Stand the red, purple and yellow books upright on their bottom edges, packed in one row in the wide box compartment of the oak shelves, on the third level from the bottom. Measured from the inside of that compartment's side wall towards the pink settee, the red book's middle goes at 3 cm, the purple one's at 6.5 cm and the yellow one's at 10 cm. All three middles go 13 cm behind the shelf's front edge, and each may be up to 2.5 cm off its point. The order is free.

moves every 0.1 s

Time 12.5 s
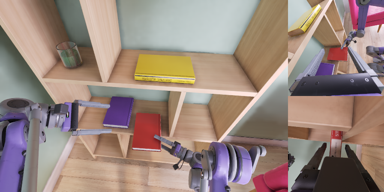C546 R512691351413500549500600500064e557606290 L468606327580551532516533407080e469557218 E506546

R482500510
R488500506
R495500503
R499500501
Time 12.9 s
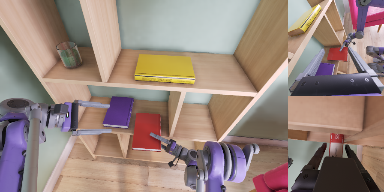C546 R507690353413500549500600500064e554606291 L468606327580551532516533407080e469557218 E506546

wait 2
R500500500500500500460
R500500500500500500460
R500500500500500500460
hold
R500500500500500500460
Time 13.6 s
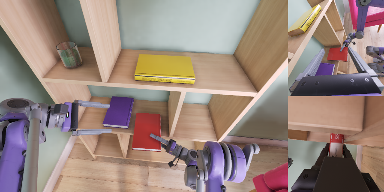C546 R507690353413500549500600500035e554606291 L468606327580551532516533407080e469557218 E506546

R500500500500500500466
hold
hold
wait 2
R500493498501501499500
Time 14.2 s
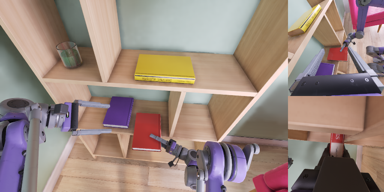C546 R507690353413500549500600500032e554605290 L468606327580551532516533407080e469557218 E506546

R500484495502501499500
R500470485507501498500
R499460476511501496500
R499456468514501494500
